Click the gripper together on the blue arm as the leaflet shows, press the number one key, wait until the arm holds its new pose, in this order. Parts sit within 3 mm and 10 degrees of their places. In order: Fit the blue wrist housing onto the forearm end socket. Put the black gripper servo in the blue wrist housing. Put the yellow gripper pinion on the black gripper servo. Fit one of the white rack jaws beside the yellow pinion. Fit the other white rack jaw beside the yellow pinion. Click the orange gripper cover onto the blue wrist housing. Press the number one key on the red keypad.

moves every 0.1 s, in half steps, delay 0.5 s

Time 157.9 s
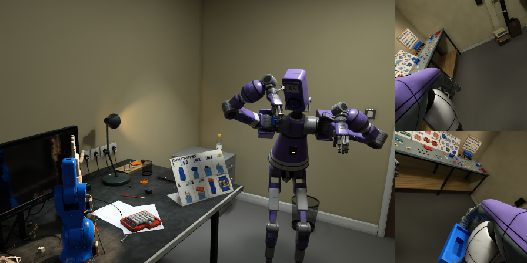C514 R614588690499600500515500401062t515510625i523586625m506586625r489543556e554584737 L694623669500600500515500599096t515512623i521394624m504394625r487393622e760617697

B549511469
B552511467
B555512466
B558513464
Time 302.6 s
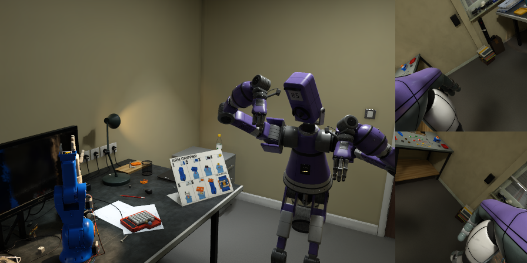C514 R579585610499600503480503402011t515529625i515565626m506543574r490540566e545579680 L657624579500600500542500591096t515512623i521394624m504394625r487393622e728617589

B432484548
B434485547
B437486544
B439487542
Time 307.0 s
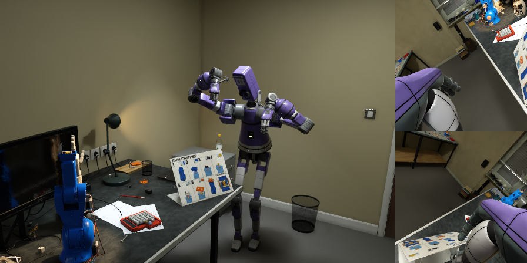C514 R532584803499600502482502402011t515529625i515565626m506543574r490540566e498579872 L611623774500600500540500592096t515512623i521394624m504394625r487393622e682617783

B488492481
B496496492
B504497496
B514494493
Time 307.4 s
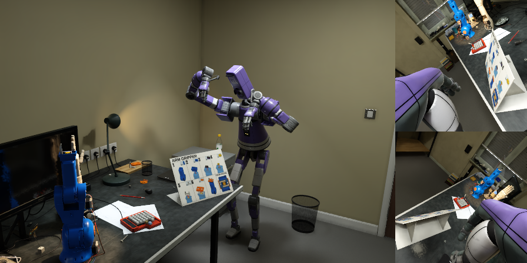C514 R516584837500600502466502406011t515529625i515565626m506543574r490540566e493579911 L589623795500600500555500584096t515512623i521394624m504394625r487393622e660617792

B524490486
B533485479
B541480474
B549476469
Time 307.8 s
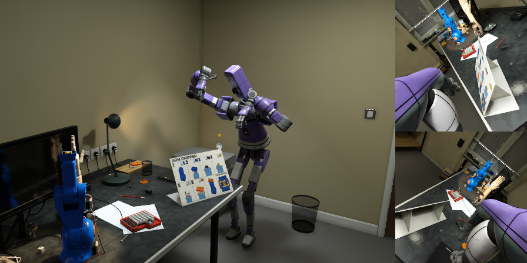C514 R512584850500600502460502408011t515529625i515565626m506543574r490540566e494579925 L582623804500600500560500580096t515512623i521394624m504394625r487393622e653617796

B554474466
B558472463
B561471462
B564469460
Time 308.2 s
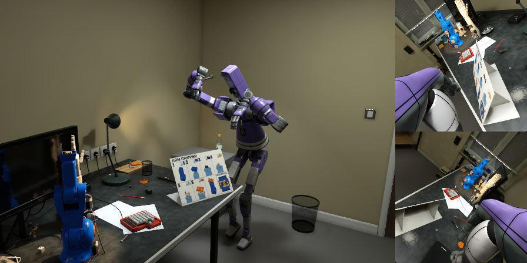C514 R502584848499600503457502410011t515529625i515565626m506543574r490540566e486579924 L570623800500600500563500578096t515512623i521394624m504394625r487393622e641617790

B565469459
B564469460
B559472463
B554474466
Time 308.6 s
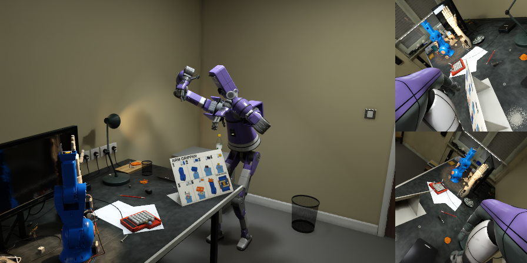C514 R474585848500600503448502414011t515529625i515565626m506543574r490540566e466579926 L537624793500600500570500572096t515512623i521394624m504394625r487393622e607617777

B548477469
B542480473
B534484479
B524489485
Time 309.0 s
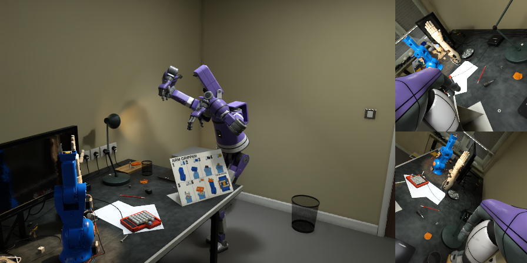C514 R440585851500600503439502421011t515529625i515565626m506543574r490540566e442579929 L497624789500600500578500563096t515512623i521394624m504394625r487393622e565617766

B514494491
hold
hold
hold
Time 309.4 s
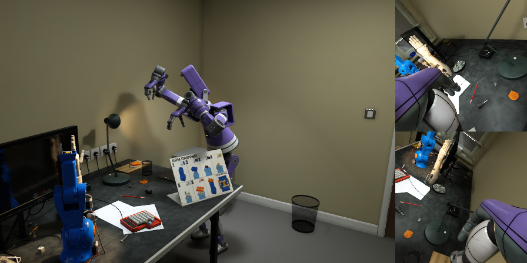C514 R415585857501600503432502427011t515529625i515565626m506543574r490540566e423579934 L466624790500600500583500556096t515512623i521394624m504394625r487393622e531617760

hold
hold
hold
hold
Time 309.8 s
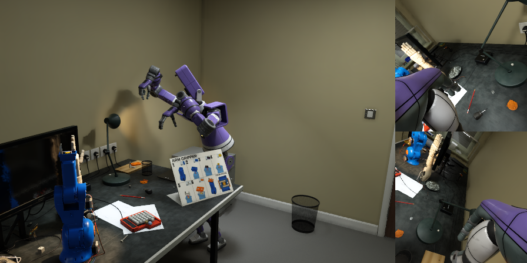C514 R406585859501600503430502429011t515529625i515565626m506543574r490540566e417579936 L455624791500600500585500553096t515512623i521394624m504394625r487393622e519617759

R496520502498496498500
R488542501496494496500
R477568504495492493500
R474584503493490493500
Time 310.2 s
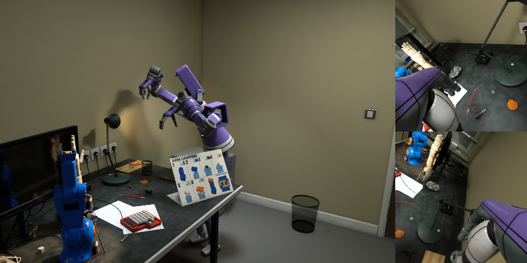C514 R407584859501600503430502429011t515529625i515565626m506543574r490540566e417579936 L456623791500600500585500553096t515512623i521394624m504394625r487393622e520617759

R470604503493490493500
R466620502493490493500e500570552
R459632504493488493500e506566553
R459634504493488493500
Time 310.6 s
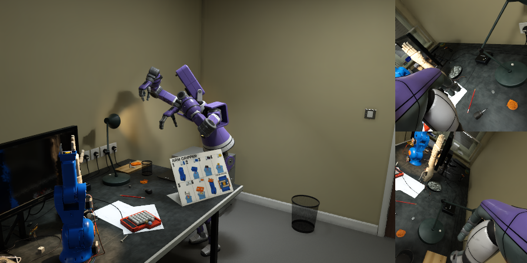C514 R406588859502600502431503427011t515529625i515565626m506543574r490540566e416582938 L456623791500600500585500553096t515512623i521394624m504394625r487393622e520617759

R461634504493490493500
R461634504493490491500
R459634504493490491500
R459632504493490493500
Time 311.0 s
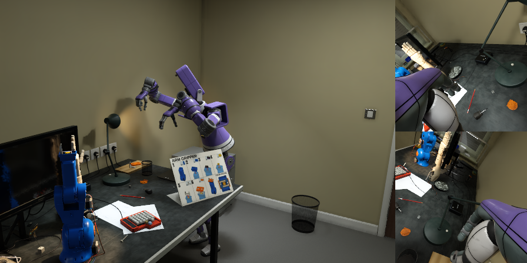C514 R400609859507600497437502423011t515529625i515565626m506543574r490540566e415595947 L456623791500600500585500553096t515512623i521394624m504394625r487393622e520617759

R461632504495490493500e502540502
R462632502495490493500e497540492
R460632502493490493500e492544479
R459636504493490491500
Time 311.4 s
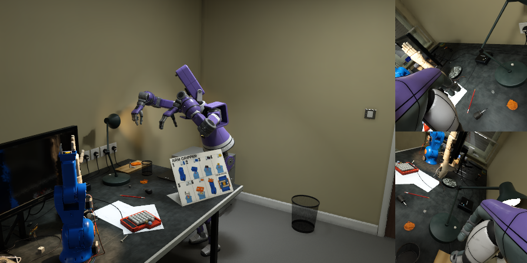C514 R392637860513599493444502417011t515529625i515565626m506543574r490540566e416608954 L456623791500600500585500553096t515512623i521394624m504394625r487393622e520617759

R461628504495490491500
R464622502495490493500
R468602501495490493500
R476584501495490493500
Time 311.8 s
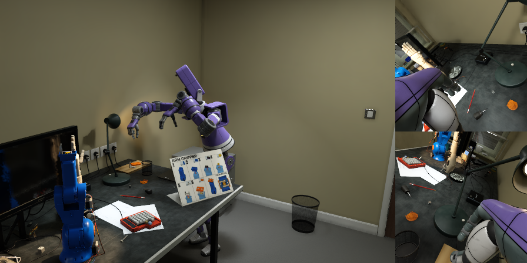C514 R384664860519598491450501413011t515529625i515565626m506543574r490540566e417617954 L456623791500600500585500553096t515512623i521394624m504394625r487393622e520617759

R482560500497492494500
R488544501496492496500
R492520499
R498508500
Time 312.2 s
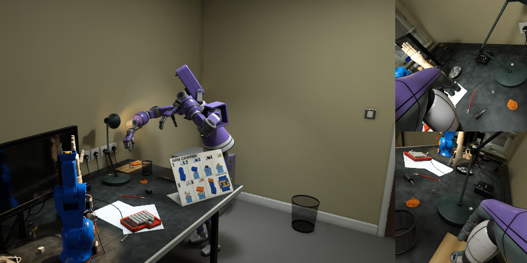C514 R376691861526596488457501410011t515529625i515565626m506543574r490540566e415629947 L456623791500600500585500553096t515512623i521394624m504394625r487393622e520617759

hold
hold
R500516500
R498534500e499510488
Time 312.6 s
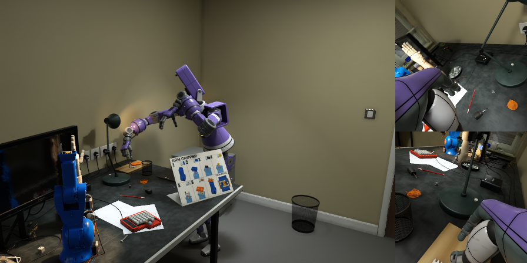C514 R372705861532594487463500407011t515529625i515565626m506543574r490540566e415638939 L456623791500600500585500553096t515512623i521394624m504394625r487393622e520617759

R500544500502500500500
R498542500
R500534500
R500522500
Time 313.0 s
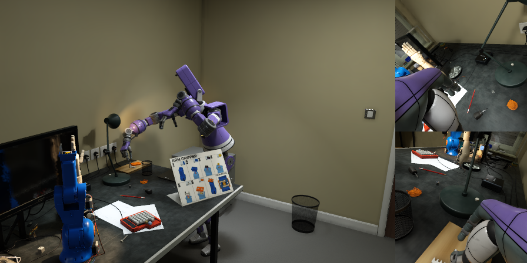C514 R372706861532594487464499407011t515529625i515565626m506543574r490540566e415639938 L456623791500600500585500553096t515512623i521394624m504394625r487393622e520617759

hold
hold
R500500500
hold
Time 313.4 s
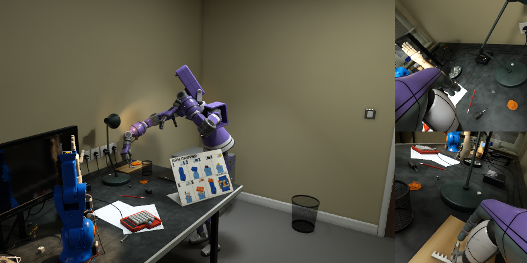C514 R372714861532594488464500407011t515529625i515565626m506543574r490540566e415642935 L456623791500600500585500553096t515512623i521394624m504394625r487393622e520618759

Rt500503500i500496500
Rt500506500i501494500
hold
Rt500505500i501494500
Rt499505500i500494500
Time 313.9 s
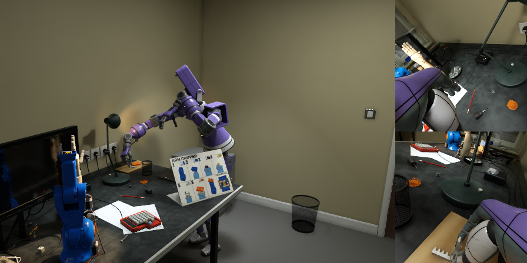C514 R372717861531594488464500407011t515529625i515565626m506543574r490540566e415644934 L456623791500600500585500553096t515512623i521394624m504394625r487393622e520618759

Rt500501499i500498499
Rt500505498i500495498m500500498r500500498
Rm500500497r500500497
Rt501507499i501494499
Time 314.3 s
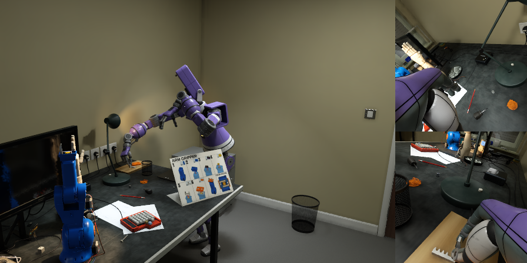C514 R372717861531594488464500407003t515534625i516560626m506543574r490540566e415644934 L456623791500600500585500553096t515512623i521394624m504394625r487393622e520618759

Rm500500497r500500497
hold
hold
Ri501493498m500500498r500501499
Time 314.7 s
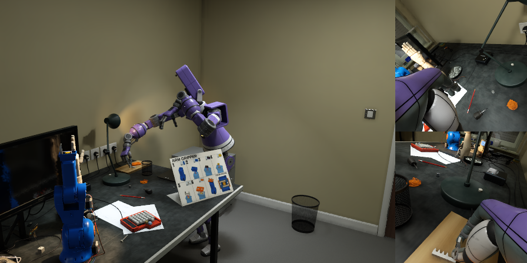C514 R372717861531594488464500407002t515534624i516558626m506544573r490540565e415644934 L456623791500600500585500553096t515512623i521394624m504394625r487393622e520618759

R500500500
R500494500
R500484500
R500464500
R504446500500502500500
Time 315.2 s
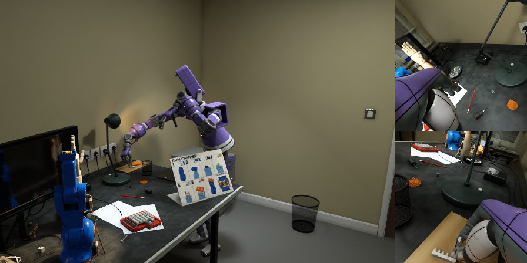C514 R372717861531594488464500407001t515535625i516558626m507544570r490540562e415644934 L456623791500600500585500553096t515512623i521394624m504394625r487393622e520618759

R508424503500510500500
R516406504500518498500
R527388507500522498500e509432569
R539378510500524500500e515426572
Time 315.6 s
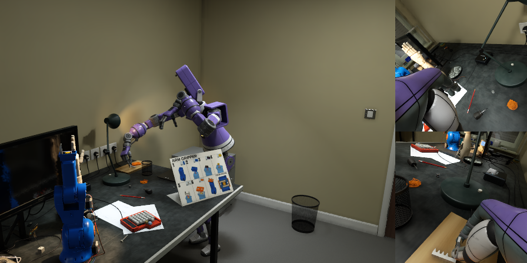C514 R372715861531594488464500407001t515535625i516558626m507544568r490541561e415643935 L456623791500600500585500553096t515512623i521394624m504394625r487393622e520618759

R545372511500524500500e521430569
R549372511498524498500e524438561
R549374509498522498500e525450551
R547374509500522498500
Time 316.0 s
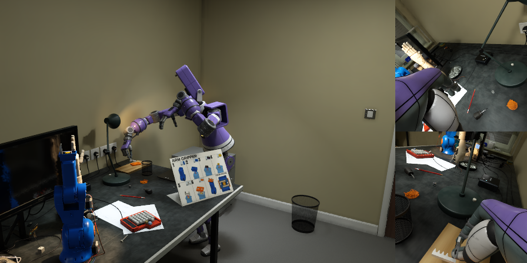C514 R374701861531594486457500410001t515535625i516558626m507544568r490541561e415635943 L456623791500600500585500553096t515512623i521394624m504394625r487393622e520618759

R547368509500524498500
R547374509500524498500
R547374509500522498500
R547374511500522498500
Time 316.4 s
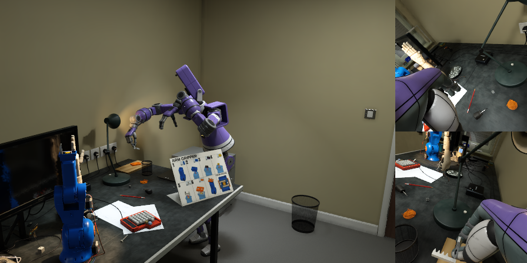C514 R382675863527594481442500418001t515535625i516558626m507544568r490541561e419621957 L456624791500600500585500553096t515512623i521394624m504394625r487393622e520617759

R547372509500522498500
R547374509500522498500e491458487
R547370509502522498500e490448477
R547372509502522498500
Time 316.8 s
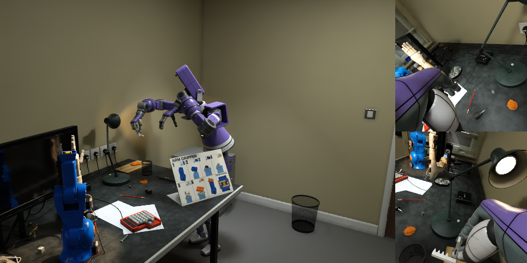C514 R392648865523594476429499429001t515535625i516558626m507544568r490541561e423613965 L456623791500600500585500553096t515512623i521394624m504394625r487393622e520617759

R548376507500522498500
R546382507500522498500
R540398506500522498500
R532416505502522498500e498440462
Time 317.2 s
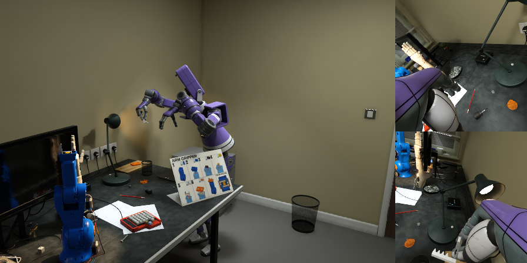C514 R401622868519594472419499442001t515535625i516558626m507544568r490541561e424606965 L456623791500600500585500553096t515512623i521394624m504394625r487393622e520617759

R524436503502518498500
R518452504502514498500
R510474501500508500500
R504492500
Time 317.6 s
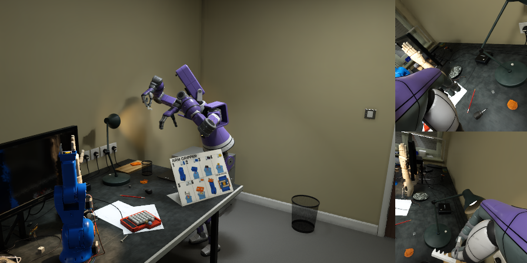C514 R411597870514594469410499457001t515535625i516558626m507544568r490541561e421595958 L456624791500600500585500553096t515512623i521394624m504394625r487393622e520617759

hold
hold
B498501501
B493502503
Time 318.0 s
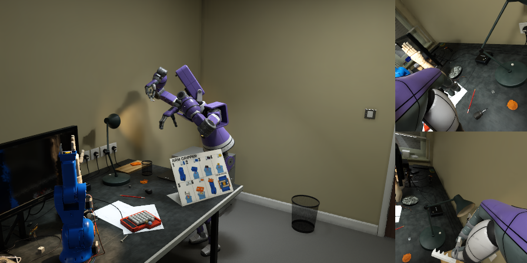C514 R416583871511594468405500469001t515535625i516558626m507544568r490541561e421585951 L456623791500600500585500553096t515512623i521394624m504394625r487393622e520618759

B485503505
B477504508
B469506511
B462508514
